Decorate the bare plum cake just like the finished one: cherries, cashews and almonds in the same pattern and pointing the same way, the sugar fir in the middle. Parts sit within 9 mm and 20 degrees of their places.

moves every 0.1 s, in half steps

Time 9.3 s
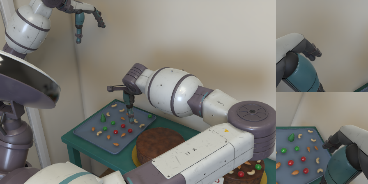C531 R491676510500600505491495599119t521486652i530630654m506630654e570615395 L448610562512598518436521426119t522514652i530370654m506370654e352647511

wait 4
Ri498500500m500484500
Ri495500500m500453488
Ri493500499m502432461
Ri494500499m503443442
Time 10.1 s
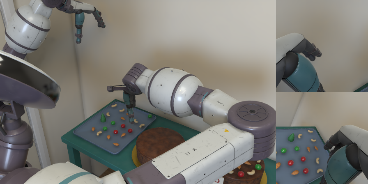C531 R491676510500600505491495599093t521486652i524629653m506570631e570615395 L448610562512598518436521426119t522514652i530370654m506370654e352647511

Rm503471452
hold
hold
Rm500500498
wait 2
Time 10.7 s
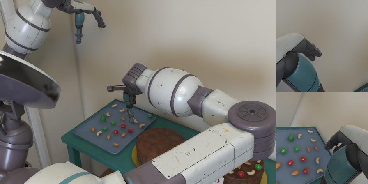C531 R491676510500600505491495599086t522486652i522629653m508555593e570615395 L448610562512598518436521426119t522514652i530370654m506370654e352647511

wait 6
R498502505t500503501i500490502
R494504508500502500500t500506501i500486502
R489508512500504500500t500509501i500485501
R488510515500504500500t500511500i500488500
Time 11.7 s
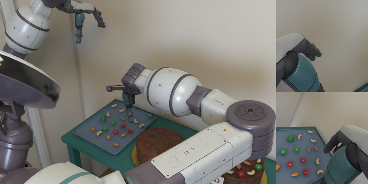C531 R490677512500600505492495600073t522492653i522616654m508555593e569616396 L448610562512598518436521426119t522514652i530370654m506370654e352647511

R486512520500504500500t499511500i499489500
R482514523500506500500t499511500i499489496
R480518528500506500500t500511500i501489490
R477522531502506499500t500510499i502490485e475506538
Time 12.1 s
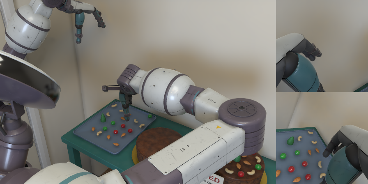C531 R487680517499600505496495600052t521506653i522600650m508555593e565618402 L448610562512598518436521426119t522514652i530370654m506370654e352647511

R477524531502508499500t501510494i503491485
R474524530500508500500t502511486i502491490
R477526531500508500500t503511482i502491496
R477528531502508499500t502509486i501497499
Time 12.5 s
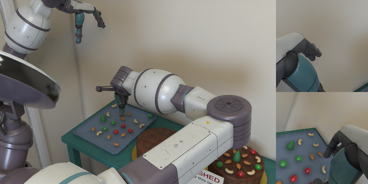C531 R481686524500600505502495600031t524520641i525588635m508555593e560620411 L448610562512598518436521426119t522514652i530370654m506370654e352647511

R478528529502508499500t500508492i500496500
R477528527500508500500t500507499i500499500e473510532
R480530528500508500500t500501503i501495499m500500498
R479532526502508499500t500496500i500499500m500500499
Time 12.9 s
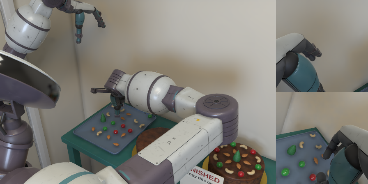C531 R477692530500600505508495600021t524528635i525585635m508555593e554623418 L448610562512598518436521426119t522514652i530370654m506370654e352647511

R481536524502508499500t500499498
R482536523502508499500t500504498m500500501
R486538520500508500500t500503499
R487538517500506500500t500504500e476518523
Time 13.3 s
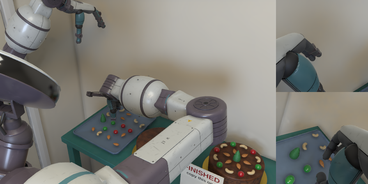C531 R473700535500600505514495599020t524529634i525585635m508555593e549629423 L448610562512598518436521426119t522514652i530370654m506370654e352647511

R490536514500506500500t500504499i501495499m500500499e482514517
R492530509502506499500t500501500i500501500m500499500
R497526503502506499500t500501499i500499499
R498520501t500500501i500503500m500500501
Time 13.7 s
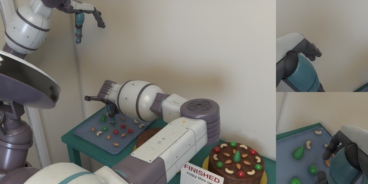C531 R471707537501600505518495598017t524531633i526584635m508554593e546633426 L448610562512598518436521426119t522514652i530370654m506370654e352647511

R500512500i500501500
R500504500
hold
Rt500500499
hold
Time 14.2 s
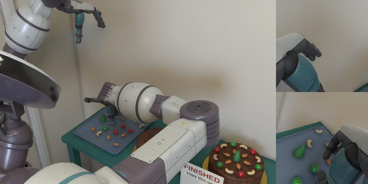C531 R471708537501600505519495598017t524532633i526585635m508554593e546634426 L448610562512598518436521426119t522514652i530370654m506370654e352647511

R500506500
R499510503
R499512503
R499510503
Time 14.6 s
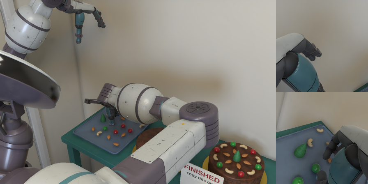C531 R471710537501600505519495598017t524532633i526585635m508554593e545635427 L448610562512598518436521426119t522514652i530370654m506370654e352647511

R499510503
R497510503
R499512503
R499512504500502500500
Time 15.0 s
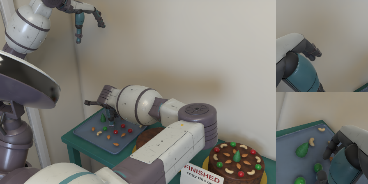C531 R471713538501600505519495598017t524532633i526585635m508554593e544637427 L448610562512598518436521426119t522514652i530370654m506370654e352647511

R499512504e492498507
R499510503e495498504
R500510500
R500512500
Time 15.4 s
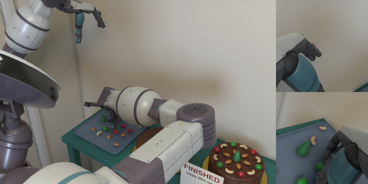C531 R471715539501600505519495598017t524532633i526585635m508554593e544637428 L448610562512598518436521426119t522514652i530370654m506370654e352647511

R500508500
R500506500
R500506500
R500508500
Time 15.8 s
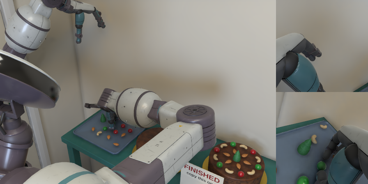C531 R471717539501600505519495598017t524532633i526585635m508554593e543638428 L448610562512598518436521426119t522514652i530370654m506370654e352647511

R500506500
R500506500
R500500500t500500501
hold
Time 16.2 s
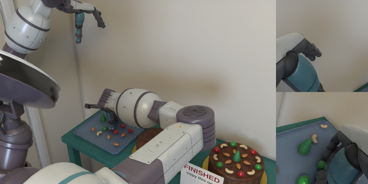C531 R471717539501600505519495598017t524532633i526585635m508554593e543639428 L448610562512598518436521426119t522514652i530370654m506370654e352647511

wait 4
R500500500
R499500498499498498500t500501500i500499500
Rt500505500i500496501
R498500501500500500500
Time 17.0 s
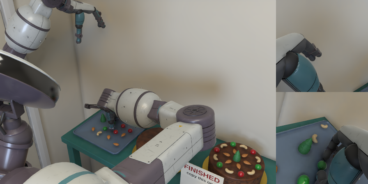C531 R471717538502600505518495598015t524533633i526583635m508554593e543639428 L448610562512598518436521426119t522514652i530370654m506370654e352647511

Ri501495500
Ri501495500
Rt500501500i501495500
Rt500501500i500495500
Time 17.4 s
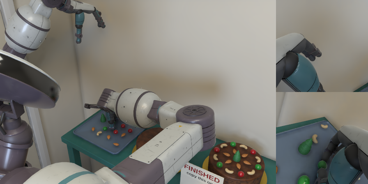C531 R471717539501600505519495598008t524537633i527577636m508554593e543639428 L448610562512598518436521426119t522514652i530370654m506370654e352647511

Rt500502500i500495500
Rt500503500i501495500
Rt500500499i500499499m500500499
Rt500502498i500498498m500500496
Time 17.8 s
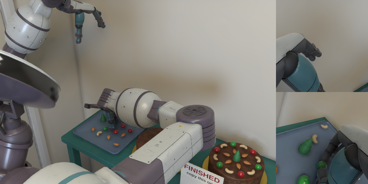C531 R470717539501600505519495598006t524538634i527574636m508554593e543639428 L448610562512598518436521426119t522514652i530370654m506370654e352647511

Ri500498498
Rt501504499i501496499m500500496
Rm500500496
R500498500t500504499m500500496
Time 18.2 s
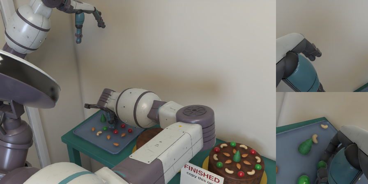C531 R471717539501600505519495598005t524538633i527573635m509555588e543639428 L448610562512598518436521426119t522514652i530370654m506370654e352647511

R500494500m500500496
R502490499i500496498m500500496
R501484497
R506476494m500500497
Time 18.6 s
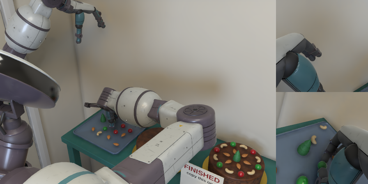C531 R471715538501600505519495598005t524539633i527573635m509555583e544638428 L448610562512598518436521426119t522514652i530370654m506370654e352647511

R522468478
R538464457e544470462
R551462440e556466447
R561460431498500501500e562470434
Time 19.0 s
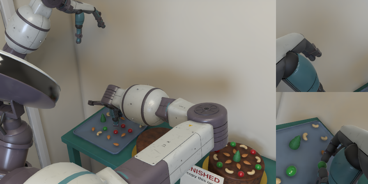C531 R478707530502600506519494598005t524539633i527573635m509555581e552632420 L448610562512598518436521426119t522514652i530370654m506370654e352647511

R566464427e562474428
R566466427e562474422
R566470427e559476419
R566470427e554478416
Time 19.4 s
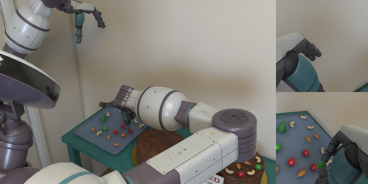C531 R492700515501600506519494598005t524539633i527573635m509555581e566627403 L448610562512598518436521426119t522514652i530370654m506370654e352647511

R567472424e552480410
R565476425e549482407
R556488436e537488422
R543494453e527492438
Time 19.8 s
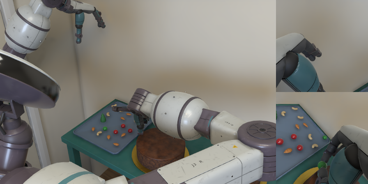C531 R504695500501600505519494598005t524539633i527573635m509555581e576624384 L448610562512598518436521426119t522514652i530370654m506370654e352647511

R523500475
hold
hold
R500500500
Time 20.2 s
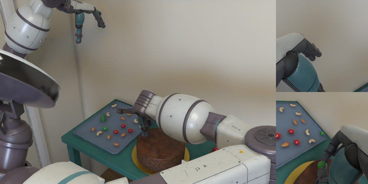C531 R508695496501600505519495598005t524539633i527573635m509555581e577624380 L448610562512598518436521426119t522514652i530370654m506370654e352647511

R502502499
R502514499
R500526500
R500524500
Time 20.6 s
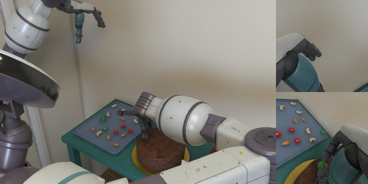C531 R508697496501600504519495598005t524539633i527573635m509555581e577625380 L448610562512598518436521426119t522514652i530370654m506370654e352647511

R500514500t501503499i500497499
R500508500t500501500i500499500
Rt500499500i500501500
hold
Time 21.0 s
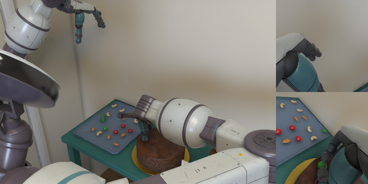C531 R508700496501600505519495598006t524538633i527574636m509555581e577627381 L448610562512598518436521426119t522514652i530370654m506370654e352647511

Rt500499500
Rt500499500i500501500
Rt500497500i499503500
Rt500495499i499505499
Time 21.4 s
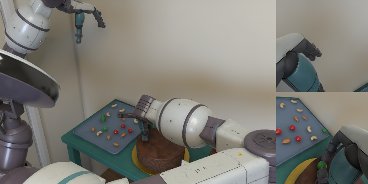C531 R508700496501600505519495598008t524536633i526575636m509555581e577627381 L448610562512598518436521426119t522514652i530370654m506370654e352647511

Rt500497500i499505500m500500502
Rt501500500m500499507
R500496500t500503500i500502500m500500508
R500482500t500502500m500500508
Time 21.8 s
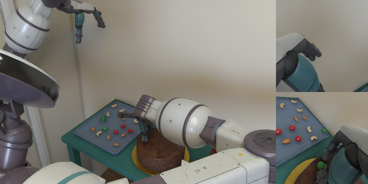C531 R508699496501600505519495598013t524534633i526580636m509554587e577627380 L448610562512598518436521426119t522514652i530370654m506370654e352647511

R498468505t500499500i500502499e499478503
R483470529i500502500m500500503e486478532
R464486557t500499500e473490562
R454512575m500500501e462506581
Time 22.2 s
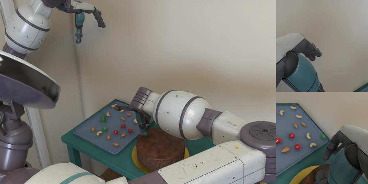C531 R505694502501600505519495598014t524534633i526582635m509554592e574623387 L448610561512598518436521426119t522514652i530370654m506370654e352647511

R454538581e457522584
R456556576e457534578
R462562568e459540567
R471560550e465540552
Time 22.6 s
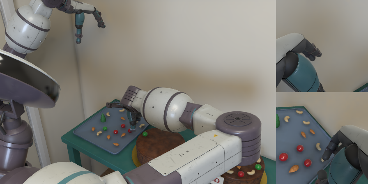C531 R496703516501600504519496598014t524534633i526582635m509554592e565629404 L448610562512598518436521426119t522514652i530370654m506370654e352647511

R481552532e476534534
R492532513
hold
R502500499
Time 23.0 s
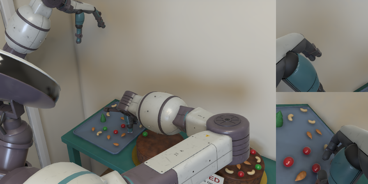C531 R493711523501600504519496598014t524534633i526582635m509554592e562634409 L448610562512598518436521426119t522514652i530370654m506370654e352647511

hold
R500504500
R494518502
R490530501
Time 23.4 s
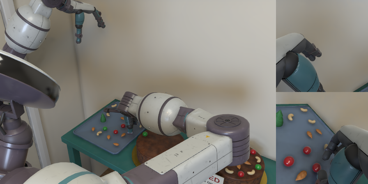C531 R492713523501600504519495598014t524534633i526582635m509554592e561635409 L448610562512598518436521426119t522514652i530370654m506370654e352647511

R494526500
R498516501
R500508500
hold
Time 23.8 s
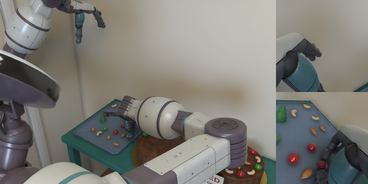C531 R492717523501600504519495598014t524534633i526582635m509554592e561638409 L448610562512598518436521426119t522514652i530370654m506370654e352647511

hold
Rt500501500i500498500
Rt500505500i500495500
hold
Ri500495500
Ri500495500
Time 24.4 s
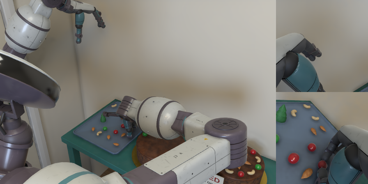C531 R492717523501600504519495598007t524538633i526578635m509554592e561638409 L448610562512598518436521426119t522514652i530370654m506370654e352647511

Ri501495500
Rt500497500i500499500
Rt500499499i500499499m500500499
Rt500502499i500498499m500500496
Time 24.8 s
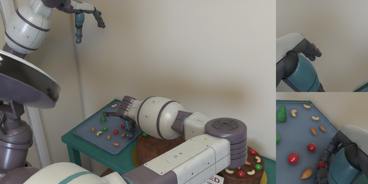C531 R492717523501600505519495598007t524537633i527575635m509554592e561638409 L448610562512598518436521426119t522514652i530370654m506370654e352647511

Rt501504499i501496498
Rm500500496
R500496500m500500496
R500490500t500503499i500497499m500500496
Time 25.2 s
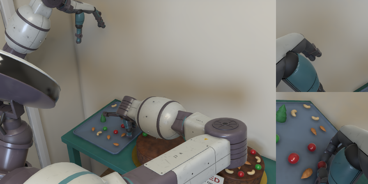C531 R492717523501600504519495598005t524538633i527573635m509554587e561638409 L448610562512598518436521426119t522514652i530370654m506370654e352647511

R500482500m500500496e502484499
R501472497m500500496e502478499
R506454494500496500500t500503499e511468488
R513436487500490500500m500501497e518460477
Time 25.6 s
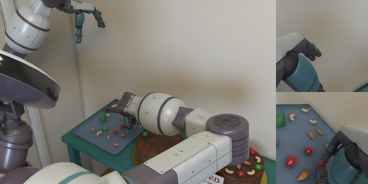C531 R492710522501600505518495598005t524539633i527573635m509554582e562633408 L448610562512598518436521426119t522514652i530370654m506370654e352647511

R528428471500488500500e531454455
R544430455500486500500e540456438
R556442443501486502500e548462418
R565456436499486503500
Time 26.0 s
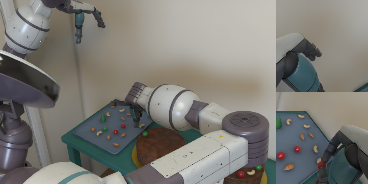C531 R500696514501600506508494600005t524539633i527573635m509555581e570624396 L448610562512598518436521426119t522514652i530370654m506370654e352647511

R569470430498486501500
R571480429498486501500e542486401
R571488429498486501500e536488401
R572494427498486501500e533496398
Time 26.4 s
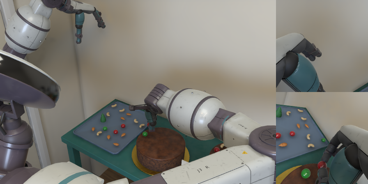C531 R515691498500600505497495600005t524539633i527573635m509555581e579621374 L448610562512598517436521426119t522514652i530370654m506370654e352647511

R572498427498486501500e528498395
R572506427498486501500e523504395
R572502431501486502500e517500397
R568522428498486501500e513512407
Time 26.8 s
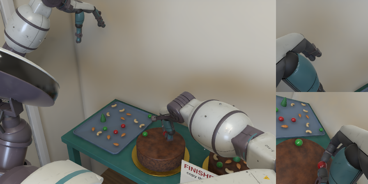C531 R530691482500600506487494599005t524539633i527573635m509555580e584621352 L448610562512598518436521426119t522514652i530370654m506370654e351646511

R559518444498488501500
R543516460498492501500
R522512478498496501500
R508504493
